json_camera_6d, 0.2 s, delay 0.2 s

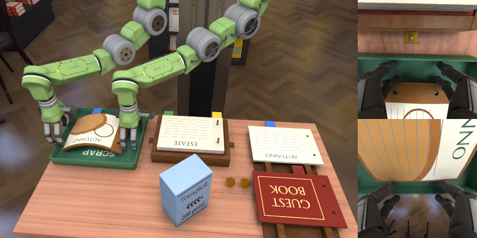R -445 53 1011, 4 72 69, -8 69 -72, 80, tips 18 -48 146, 18 48 146, -18 48 147, -18 -48 147. L -175 70 996, -3 72 70, -9 69 -71, 80, tips 18 48 147, 18 -48 147, -18 -48 147, -18 48 147. Base. Camera 1609, 0 -72 -69
{"right": {"position": [-0.445, 0.053, 1.011], "rotation": [0.996, 0.025, -0.081, -0.076, 0.691, -0.719], "gripper": 0.080, "thumb": [0.018, -0.048, 0.146], "index": [0.018, 0.048, 0.146], "middle": [-0.018, 0.048, 0.147], "ring": [-0.018, -0.048, 0.147]}, "left": {"position": [-0.175, 0.070, 0.996], "rotation": [0.996, 0.083, -0.043, -0.089, 0.693, -0.715], "gripper": 0.080, "thumb": [0.018, 0.048, 0.147], "index": [0.018, -0.048, 0.147], "middle": [-0.018, -0.048, 0.147], "ring": [-0.018, 0.048, 0.147]}, "base": [0.000, 0.000, 0.000]}

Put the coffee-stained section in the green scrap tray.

{"right": {"position": [-0.446, 0.064, 1.018], "rotation": [0.997, 0.051, -0.056, -0.075, 0.689, -0.721], "gripper": 0.083, "thumb": [0.019, -0.051, 0.147], "index": [0.018, 0.051, 0.147], "middle": [-0.018, 0.051, 0.147], "ring": [-0.018, -0.051, 0.147]}, "left": {"position": [-0.177, 0.080, 1.003], "rotation": [0.996, 0.062, -0.064, -0.089, 0.694, -0.714], "gripper": 0.084, "thumb": [0.018, 0.052, 0.147], "index": [0.018, -0.051, 0.147], "middle": [-0.018, -0.051, 0.146], "ring": [-0.018, 0.051, 0.146]}, "base": [0.000, 0.000, 0.000]}
